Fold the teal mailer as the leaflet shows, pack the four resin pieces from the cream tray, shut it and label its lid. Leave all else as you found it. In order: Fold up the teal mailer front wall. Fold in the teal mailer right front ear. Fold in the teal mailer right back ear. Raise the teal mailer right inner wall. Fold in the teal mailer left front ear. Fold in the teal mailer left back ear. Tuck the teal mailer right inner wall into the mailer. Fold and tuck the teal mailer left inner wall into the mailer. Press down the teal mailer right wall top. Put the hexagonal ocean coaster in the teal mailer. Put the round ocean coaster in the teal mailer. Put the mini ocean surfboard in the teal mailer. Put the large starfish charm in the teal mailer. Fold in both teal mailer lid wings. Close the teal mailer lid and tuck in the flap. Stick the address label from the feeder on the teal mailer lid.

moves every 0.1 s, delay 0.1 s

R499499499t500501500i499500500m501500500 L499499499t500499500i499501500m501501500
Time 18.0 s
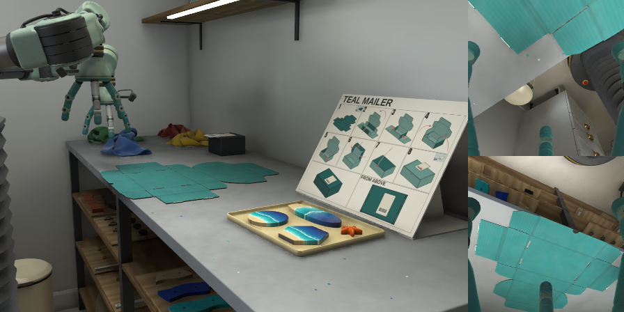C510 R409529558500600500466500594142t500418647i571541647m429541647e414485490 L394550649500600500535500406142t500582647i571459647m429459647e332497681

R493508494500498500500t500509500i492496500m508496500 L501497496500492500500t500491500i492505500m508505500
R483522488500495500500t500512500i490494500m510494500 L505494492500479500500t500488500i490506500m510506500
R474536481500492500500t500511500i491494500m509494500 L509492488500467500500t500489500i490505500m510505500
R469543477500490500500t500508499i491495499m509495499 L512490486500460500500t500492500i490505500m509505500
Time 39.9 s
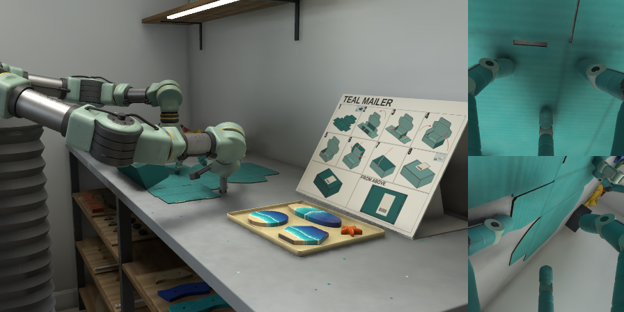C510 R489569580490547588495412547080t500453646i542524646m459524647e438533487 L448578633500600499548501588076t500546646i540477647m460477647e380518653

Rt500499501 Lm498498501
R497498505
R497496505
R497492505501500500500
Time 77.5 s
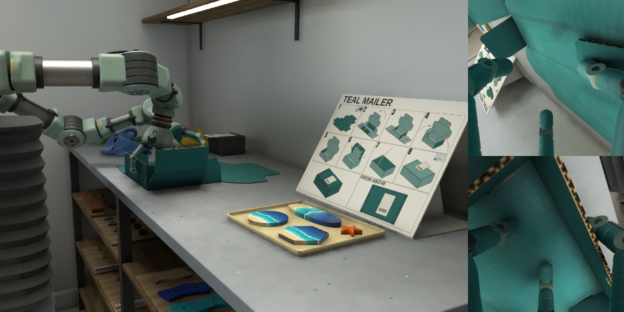C510 R437576596478597490418488557068t500459647i536521646m464521647e441501535 L464567633561554442461584538078t500546646i541476647m458476646e360551656

hold
Rt500494501 Lt500503501
hold
Lt500504501
hold
Ri497497499 Lt500504500
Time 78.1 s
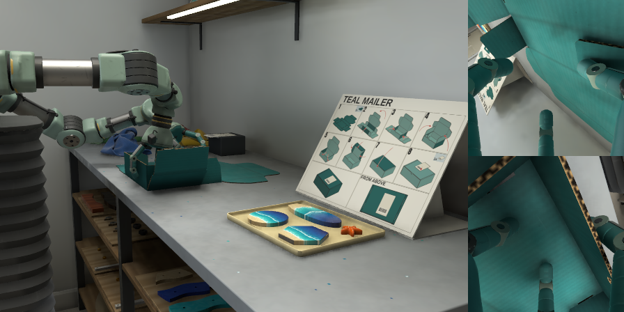C510 R437576596478597490418488556068t500459647i537521647m464521647e441501535 L464567632561554442461584538079t500546646i541476647m458476646e360551656

Lt500505500
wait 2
L499496503t500505501
L496486507499500499500
L492476515498500498500t500505501e496494509
Rt500493501 L488470523497500497500t500503500
Ri496497500 L484473531496500496500
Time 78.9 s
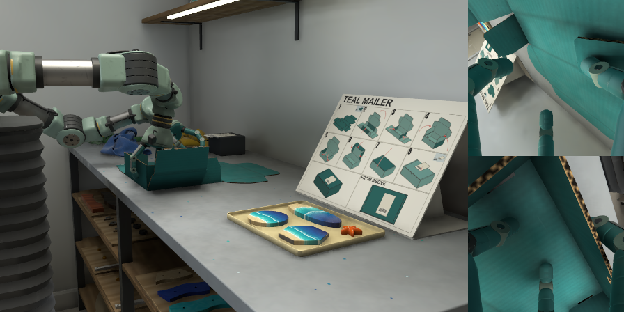C510 R437576596478597490418488556068t500459647i537521646m464521647e441501535 L463564634561553441462585537082t500551647i541476647m458476646e360550657

L480480539496500496500t500499499
L488490541497501494500t500493500i496503500m504502500
L504501540499503493500t500489500
L522510533501505491500t500488500i496503500m504502500
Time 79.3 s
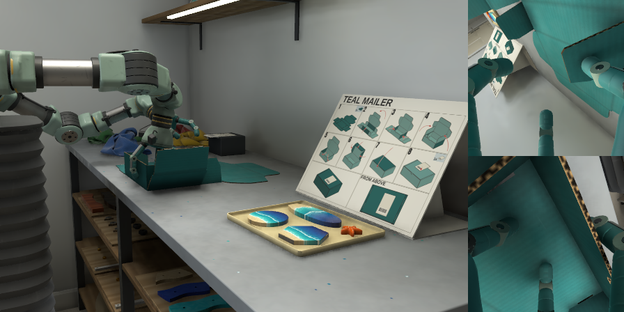C510 R437576596478597490418487556068t500458646i536521647m463521647e441501535 L457556647564547439467588534078t500548647i540477647m460477646e355547664

Rt500494501 L533518517502507490500t500495500i495502500m504502500
L537523501503507490500t500496500i495502500m504502500
L530521492503505492500i496502500m504502500
Ri496498499 L519514492t500495499i495503499m504503499
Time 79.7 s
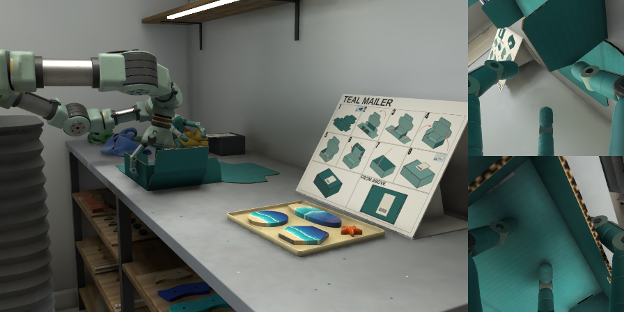C510 R437576596478597490418487556068t500458646i536521647m464521646e441501535 L465561653564542435478591536066t500540647i535479647m464479647e365540661

Lt500488497i487508496m513508497
Rm480507501 L502502499501500500500t500501500i500501500m501501500
Lt500504501i503498501
Ri497497499
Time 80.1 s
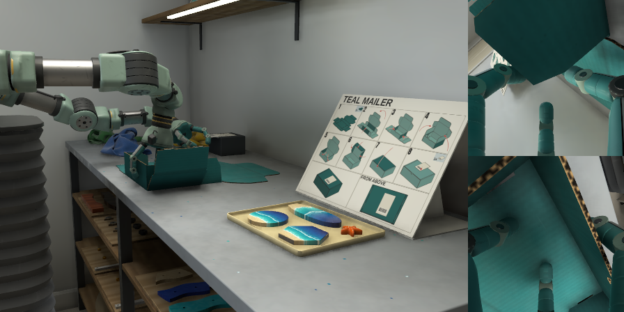C510 R437576596478597490418487556068t500459646i536521647m463521646e441501535 L470564651564540435482591539047t500531645i527485645m472484645e370536657

hold
L499499499
L494499496
L488498494500501499500
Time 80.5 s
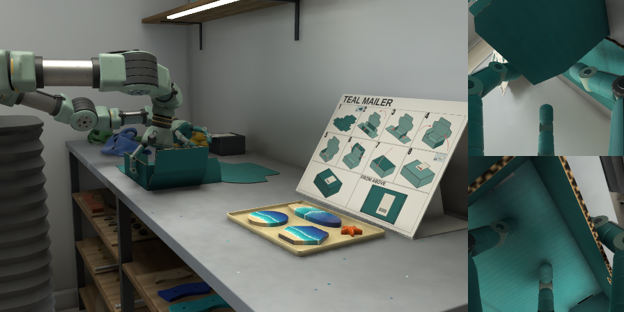C510 R437577596478597490418487556068t500459646i536521647m463521646e441501535 L470564651564541435482590539059t500538647i532481647m467482646e371536657

Rt500494502 L484494492502503496500
L483488492505505493500
L482483490507507489500
L479481489509509487500
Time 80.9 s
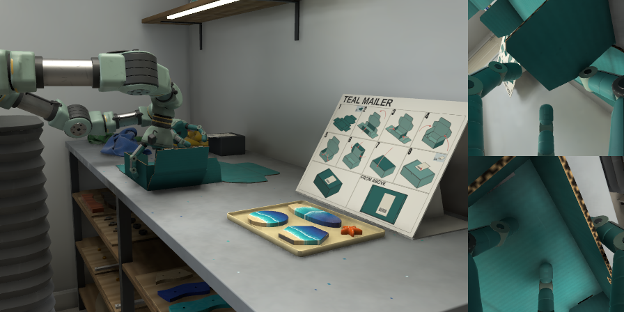C510 R437576596478597490418488556068t500459647i537521647m464521646e441501535 L465562649564540434488590542060t500538647i533481647m467482646e365542659

Ri496497499 L474480486509510485500
L470481485510511484500e475518508
L466484484510515483500t500498499e477515508
L463488484509519483500
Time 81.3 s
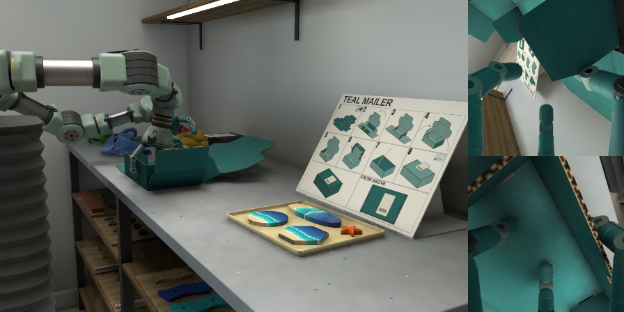C510 R437576596478597490418488556068t500459647i537521647m464521646e441501535 L457555644562536431511584554060t500539647i533481647m467482646e355549663

L462493485509521483500
L462497486508522484500
L464502487506521485500t500498500
Rt500493501 L465506488505520486500
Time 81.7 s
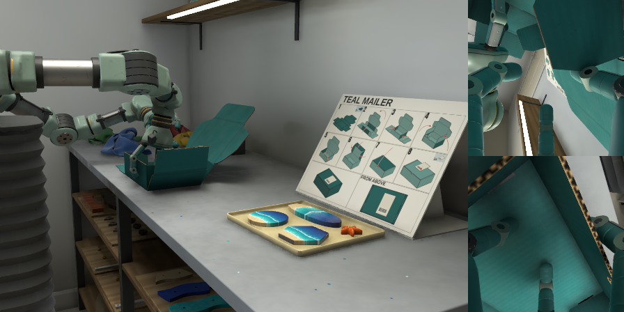C510 R437576596478597490418488556068t500459647i537521646m464521646e441501535 L444553639552533421539573556059t500537646i533481647m467482646e349550666

L467511489505517486500
L470513489505515485500
L474515490506512483500t500501500
L478515491506509484500t500502500
